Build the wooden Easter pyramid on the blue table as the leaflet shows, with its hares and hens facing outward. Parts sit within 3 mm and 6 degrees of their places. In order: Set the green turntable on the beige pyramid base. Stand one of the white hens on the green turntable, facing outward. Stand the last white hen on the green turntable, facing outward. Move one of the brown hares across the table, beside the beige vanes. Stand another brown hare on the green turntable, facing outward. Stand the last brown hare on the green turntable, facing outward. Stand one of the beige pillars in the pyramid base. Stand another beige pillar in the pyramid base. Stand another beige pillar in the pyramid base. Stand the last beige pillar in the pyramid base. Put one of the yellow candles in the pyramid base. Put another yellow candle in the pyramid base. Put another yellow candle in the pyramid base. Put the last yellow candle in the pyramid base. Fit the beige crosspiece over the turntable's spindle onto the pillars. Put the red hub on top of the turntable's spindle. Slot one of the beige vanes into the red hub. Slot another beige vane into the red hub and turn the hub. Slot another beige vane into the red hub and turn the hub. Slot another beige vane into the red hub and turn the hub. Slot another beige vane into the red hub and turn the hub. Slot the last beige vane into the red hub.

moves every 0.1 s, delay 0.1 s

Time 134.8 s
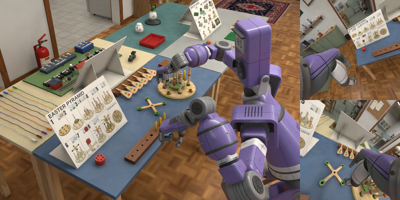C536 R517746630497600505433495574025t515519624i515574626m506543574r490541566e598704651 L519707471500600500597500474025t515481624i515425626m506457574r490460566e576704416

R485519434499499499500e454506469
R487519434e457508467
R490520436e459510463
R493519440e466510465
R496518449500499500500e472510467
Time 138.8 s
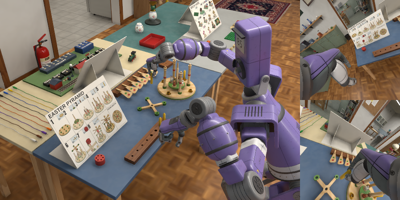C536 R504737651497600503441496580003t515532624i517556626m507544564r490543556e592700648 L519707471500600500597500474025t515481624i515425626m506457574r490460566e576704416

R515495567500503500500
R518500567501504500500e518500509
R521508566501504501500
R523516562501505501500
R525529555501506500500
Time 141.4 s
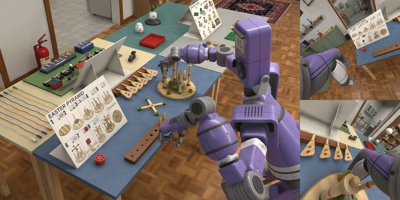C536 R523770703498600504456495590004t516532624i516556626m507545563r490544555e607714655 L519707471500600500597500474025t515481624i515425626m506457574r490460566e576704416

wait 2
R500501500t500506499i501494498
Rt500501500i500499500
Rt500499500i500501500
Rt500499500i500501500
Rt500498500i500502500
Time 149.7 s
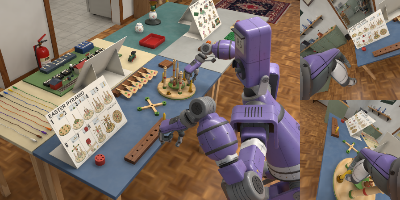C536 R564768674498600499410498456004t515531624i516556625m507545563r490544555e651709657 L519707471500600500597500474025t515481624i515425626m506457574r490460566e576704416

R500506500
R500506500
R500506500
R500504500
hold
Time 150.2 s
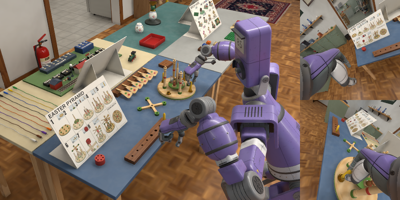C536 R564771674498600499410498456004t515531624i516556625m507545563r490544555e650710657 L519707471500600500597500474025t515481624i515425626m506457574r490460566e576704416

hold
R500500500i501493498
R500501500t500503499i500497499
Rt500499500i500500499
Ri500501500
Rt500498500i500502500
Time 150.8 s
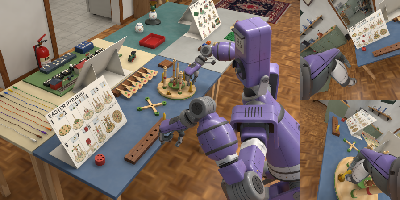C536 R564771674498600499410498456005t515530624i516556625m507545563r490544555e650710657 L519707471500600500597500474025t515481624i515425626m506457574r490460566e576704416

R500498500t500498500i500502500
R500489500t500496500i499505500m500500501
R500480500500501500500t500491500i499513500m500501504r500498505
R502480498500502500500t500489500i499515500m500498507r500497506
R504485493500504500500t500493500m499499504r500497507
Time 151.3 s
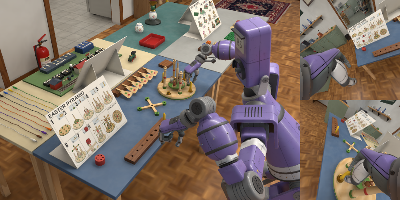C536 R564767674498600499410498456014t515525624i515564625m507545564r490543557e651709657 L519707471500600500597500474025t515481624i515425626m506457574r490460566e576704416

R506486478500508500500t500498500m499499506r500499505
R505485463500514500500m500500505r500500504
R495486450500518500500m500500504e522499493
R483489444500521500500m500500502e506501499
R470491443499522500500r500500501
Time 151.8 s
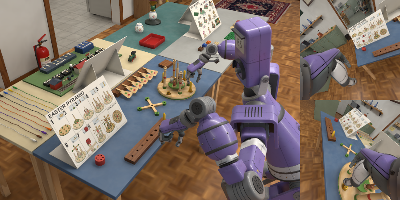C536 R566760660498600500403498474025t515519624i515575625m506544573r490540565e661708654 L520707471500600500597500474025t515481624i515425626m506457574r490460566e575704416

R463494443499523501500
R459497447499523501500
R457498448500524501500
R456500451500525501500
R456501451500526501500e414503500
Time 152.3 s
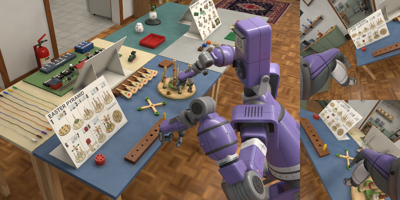C536 R547757632498600501401498513025t515519624i515575625m506543574r490540566e642709658 L519707471500600500597500474025t515481624i515425626m506457574r490460566e576704416

R459502453500527501500e409501488
R461503454500529501500e409501478
R467505459500530501500e417504469
R472507464501531501500e426506462
R480508473501530500500e443507465
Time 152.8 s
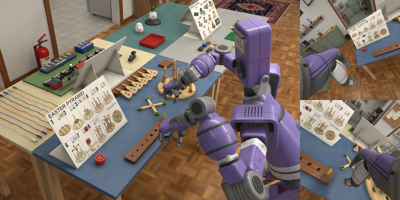C536 R527758609497600502419497559025t515519624i515575625m506543574r490540566e598711651 L519707471500600500597500474025t515481624i515425626m506457574r490460566e576704416

R487508481500528500500e458501469
R493510490500522500500e472496477
R496507495501515501500e483492485
R499505498501508500500e492495493
hold
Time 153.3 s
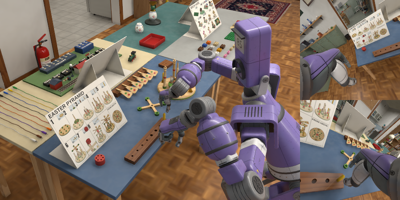C536 R520763600498600504451496587025t515519624i515575625m506543574r490540566e577711637 L519707471500600500597500474025t515481624i515425626m506457574r490460566e576704416

hold
hold
R500511501499499500500t500505500i500495500e502499502
R501521502e502499502
R501526502i500495500e500503500
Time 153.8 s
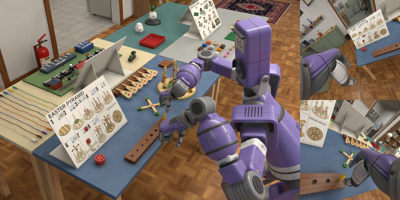C536 R520764600498600504453496588023t515520624i515573625m506543574r490540566e577710637 L519707471500600500597500474025t515481624i515425626m506457574r490460566e576704416

R500525501t500503500i500495500
R500518500t500503500i500495500
R500511500t500503500i500495500
R500505500t500504500i500495500
Ri500495500
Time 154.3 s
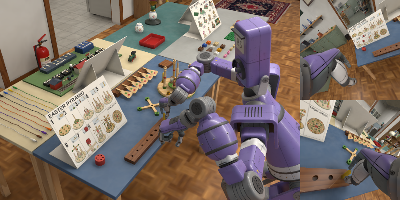C536 R521775600498600504452496588014t515526624i515566625m506543574r490540566e577713636 L519707471500600500597500474025t515481624i515425626m506457574r490460566e576704416

Rt500504500i501495500
Rt500504500i501495500
Rt500504500i501495500
Rt500504500i500495500
Rt500501500i500498500
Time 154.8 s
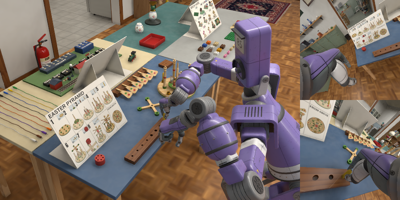C536 R521775600498600504452496588005t515531624i516558626m506543574r490540566e577713636 L519707471500600500597500474025t515481624i515425626m506457574r490460566e576704416

Rt500505499i500495498m500500499r500500499
R500499500t501508497i502491496m500500497r500500497
R500491500
R500481501t500510497i501491497m500500497r500500497
R500480505t501510498m500500497r500500497
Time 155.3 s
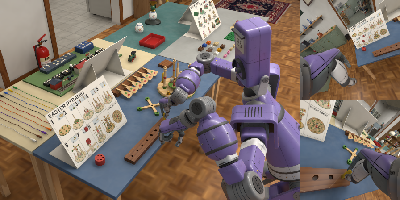C536 R521774600498600504452496588003t515532624i517556625m506544572r490540564e577713636 L519707471500600500597500474025t515481624i515425626m506457574r490460566e576704416

R501484511m500500497r500500497
R504487528500501500500m500500497r500500497e519489517
R506487546e531489525
R508488559499501500500m500500497r500501497e540491529
R509491565499501500500e546495529
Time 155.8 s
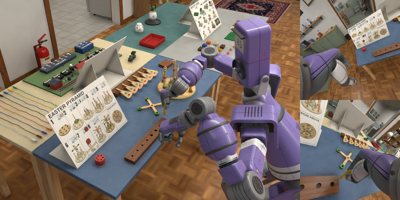C536 R522765611498600504453496588003t515532624i516557625m506544568r490540559e584707643 L519707471500600500597500474025t515481624i515425626m506457574r490460566e576704416

R510493567500501500500m500500497e545497524
R509494567m500500497r500501499e542498519
R510497566501501500500e538500515
R509498567e535500512
R509500562500501501500
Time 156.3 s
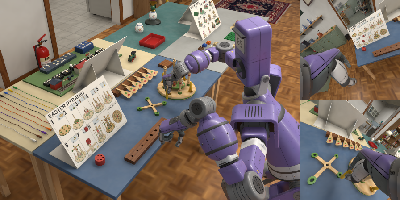C536 R527762645499600503455497589003t515532624i516557625m507544563r490542557e606706655 L519707471500600500597500474025t515481624i515425626m506457574r490460566e576704416

R508504554
R505510534500501500500
R502513517501501500500
R500509505
hold
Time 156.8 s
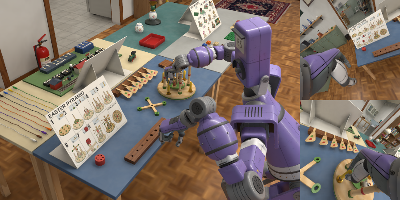C536 R530765668499600503456497590003t515532624i516557625m507544563r490542556e616708658 L519707471500600500597500474025t515481624i515425626m506457574r490460566e576704416

hold
R500501499
hold
R500502499
R501503500
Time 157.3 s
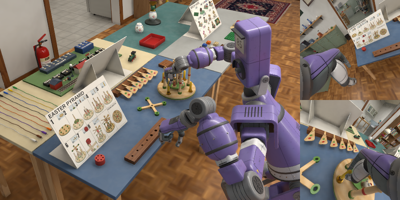C536 R530766668498600504456496590003t515532624i516557625m507544563r490542556e616708658 L519707471500600500597500474025t515481624i515425626m506457574r490460566e576704416

R501505500
R500505500
R500506500
R500506500
R500506500499501499500
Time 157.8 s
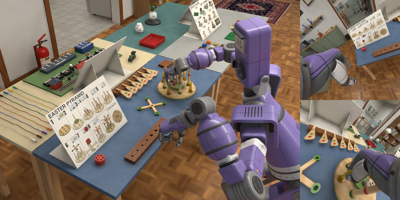C536 R530769668498600504456496590003t515532624i516557625m507544563r490542556e616709658 L519707471500600500597500474025t515481624i515425626m506457574r490460566e576704416

R500506500
R500506500500500500500
R500505500
hold
hold
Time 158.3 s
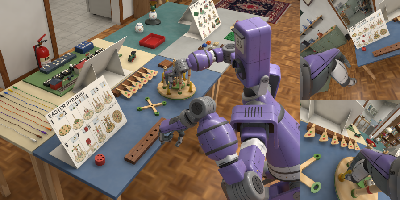C536 R530771668499600503456497590003t515533624i516557625m507544563r490542556e615710657 L519707471500600500597500474025t515481624i515425626m506457574r490460566e576704416

R500502500t501506499i501495499m500501500
Rt500501500i500499500m500501500
Rt500499500i500501500m500499500
R500502500t500498500m500499500
Rt500498500i500502500
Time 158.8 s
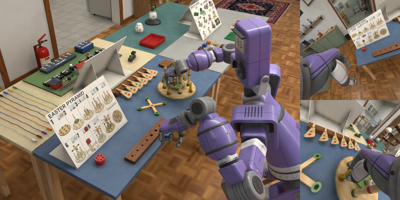C536 R530772668499600503456497590005t515531625i516558626m507544563r490542556e615710657 L519707471500600500597500474025t515481624i515425626m506457574r490460566e576704416

R500498500t500497500i499503500
R500490500t500494500i499509500m500500502r500499503
R500481499500499500500t500489500i499513500m500500504r500499505
R499480498500496501500t500485500i500517500m500500508r500499505
R498484497499493501500t500485500i500516500r500499505
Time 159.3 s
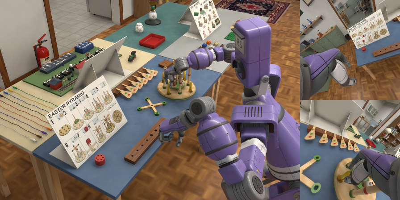C536 R530767668498600503455497589020t515522625i515570626m507544566r490541560e616709658 L519707471500600500597500474025t515481624i515425626m506457574r490460566e576704416

R495490495498491502500t500491500m500500506r500499504e506494501
R491495491498489502500r500500503
R480502480498484503500r500500502
R468508469497479504500
R460514462495476505500
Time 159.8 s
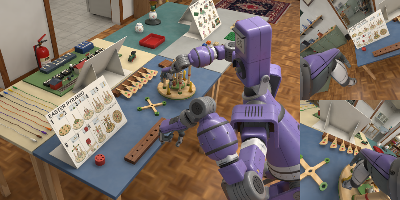C536 R524764661494600499437497578038t515510625i515583626m507543574r490540566e617707658 L519707471500600500597500474025t515481624i515425626m506457574r490460566e576704416

R459518461495476504500e473506493
R465520466495478504500e476506493
R472520473495479504500
R482519483496483503500
R491516492497488502500
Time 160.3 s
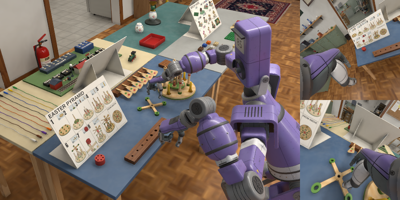C536 R506773644491599487412498548038t515510625i515583626m507543574r490540566e605711655 L519707471500600500597500474025t515481624i515425626m506457574r490460566e576704416

R497509498
R500504500
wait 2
R500500500
R500502500t500502500i500498500
R499511498t500504500i500496500
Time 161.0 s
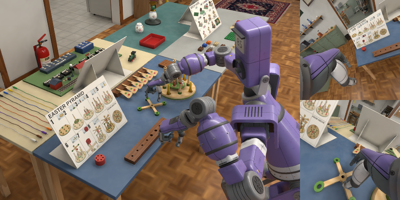C536 R505777643490598485409498541038t515510625i515583626m507543574r490540566e604713654 L519707471500600500597500474025t515481624i515425626m506457574r490460566e576704416

R498520497
R498525497500499500500t500504500i500495500
R498524497t500504500i500495500
R498519498501500500500i500494500
R499512498t500504500i500493500
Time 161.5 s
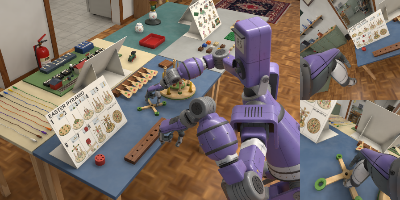C536 R504786642491598485409498541030t515515625i515576626m507543574r490540566e602717653 L519707471500600500597500474025t515481624i515425626m506457574r490460566e576704416

Rt500505500i500493500
Ri500493500
R500503500t501506500i500493500
Rt500507499i500493499
Rt501507499i501492499
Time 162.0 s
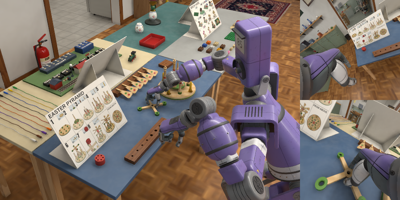C536 R504788641491599486409497541022t514518625i515566626m507543574r490540566e601718652 L520707471500600500597500474025t515481624i515425626m506457574r490460566e576704416

Rt500503499i500497499
Rt501509499i501493498r500500499
Rt501514497i502488496m500500497r500500497
R500501501t502518496i503485495
R500493501i502486496m500500497r500500497
R500481502m500500497r500500497e504489503
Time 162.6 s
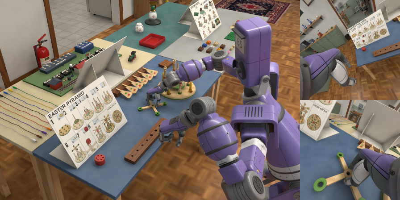C536 R504789641491599486409498541017t515521624i516562625m507544571r490540563e601718652 L519707471500600500597500474025t515481624i515425626m506457574r490460566e576704416

R501463507500501500500t501511498i501490497m500500497r500500497e508481505
R504452514500502500500t500507499i501493498m500500497r500500497e512479506
R508444523500503500500t500508499i501492498m500500497r500501497e517478507
R512444528500503500500t500507499m500500497e519481507
R517446532500502500500m500501498r500501499e522482507
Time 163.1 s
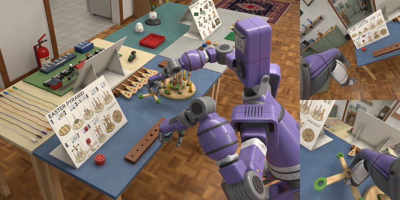C536 R506767648490599486410497544018t515521624i515563626m507544566r490541558e606710655 L519707471500600500597500474025t515481624i515425626m506457574r490460566e576704416

R521449535499502500500t501509499i502491498r500501499
R526451538500503500500i501492498
R529455538500503499500
R533458539500502499500t500509499
R536462540500502500500t500510498i501490497m500500499
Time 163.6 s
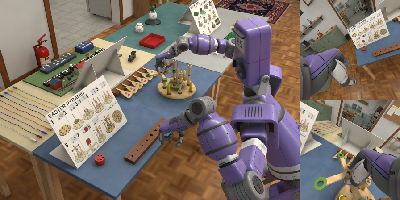C536 R518742667490598486412497548018t515521625i515563626m507545565r490542557e619703658 L519707471500600500597500474025t515481624i515425626m506457574r490460566e576704416

R541468540500503500500t500508499i501492498
R544473540500504500500
R542485534500504499500m499500501r500500501
R538496528500505499500
R524508516500504500500t501509498
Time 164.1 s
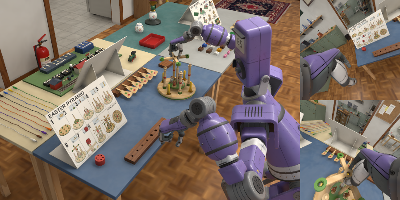C536 R539729686489599487415497553018t515520625i515563626m506545565r490542557e633703659 L519707471500600500597500474025t515481624i515425626m506457574r490460566e576704416

R511513507500503500500
R503510502t500508499
hold
hold
R500500500
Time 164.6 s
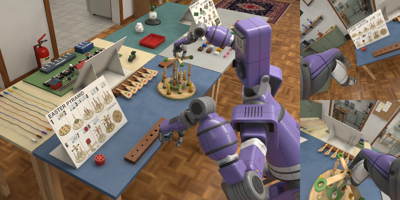C536 R544733689488598487417497556018t514521625i515563626m506545565r490542558e639704659 L519707471500600500597500474025t515481624i515425626m506457574r490460566e576704416

Rt501509498
R499502501i501491497
R498504501499500501500m500500499r500500499
R498506501
R499506501
R500506500
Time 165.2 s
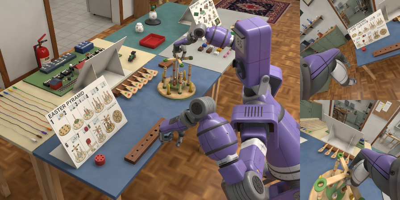C536 R543734689487598486417497556018t514520624i515563625m506545564r490542557e639705659 L519707471500600500597500474025t515481624i515425626m506457574r490460566e576704416

R500506500
R500506500
R500506500
R501506499
R501506500
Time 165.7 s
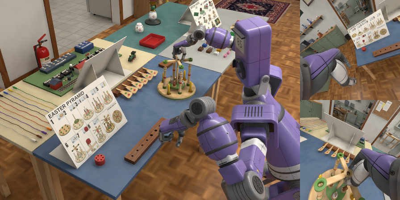C536 R543737689487598486417497556018t514520624i515563625m506545564r490542557e639705659 L519707471500600500597500474025t515481624i515425626m506457574r490460566e576704416

R500506500
R500506500
R500506500
R500506500
R500506500
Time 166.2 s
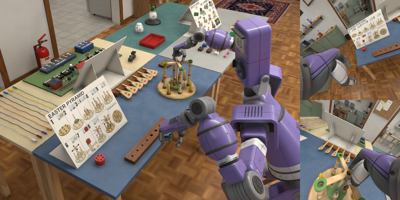C536 R543740689487598486417497556018t514520624i515563625m506545564r490542557e640706659 L519707471500600500597500474025t515481624i515425626m506457574r490460566e576704416

R500506500
R500506500
R500506500
R500506500
R500506500
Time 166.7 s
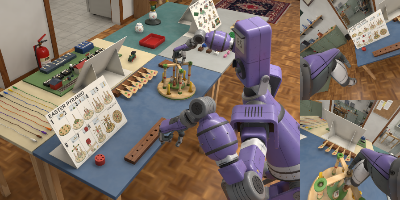C536 R543744689487598486417497556018t514520624i515563625m506545564r490542557e640707659 L519707471500600500597500474025t515481624i515425626m506457574r490460566e576704416

R500504500
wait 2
R500501500t501507499i501494498
Rt500502500i500498500
Rt500499500i500501500
Rt500499500i500501500
Rt500498500i500502500
R500499500t500497500i500502500
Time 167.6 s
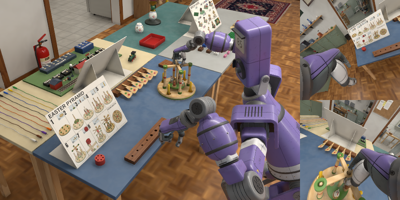C536 R543745689487598486417497556021t514519624i515565626m506545564r490542557e640707659 L519707471500600500597500474025t515481624i515425626m506457574r490460566e576704416

R501490501t500494500i500508500m500500502r500499502
R502480502t501490500i500515500m500501504r500499505
R502477501500497500500t501487500i500518500m500501504r500499505
R502481498501495500500t500485500i500518500m500499507r500499506
R500487492501493499500i500512500m500498506
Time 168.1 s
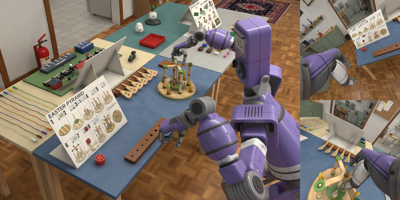C536 R544738690488598486416497554043t515506625i515583626m506545568r490541562e640706659 L519707471500600500597500474025t515481624i515425626m506457574r490460566e576704416

R498492482501492499500t500496500
R494496463502490499500t500502500m500500502r500500501
R491498445502488499500
R489502435502488499500e501497500 Le500501500
R489504434502490499500
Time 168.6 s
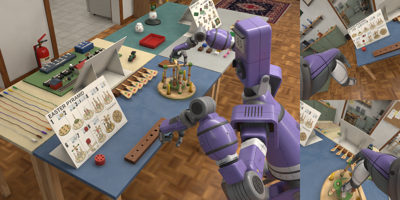C536 R542735672491599488408497539052t515501625i515592626m506544574r490540566e641706659 L519707471500600500597500474025t515481624i515425626m506457574r490460566e576704416

R489506432501491499500
R489509432501491499500
R489510434501492499500
R489510435501493499500e476495500
R489511435500493500500e472492499
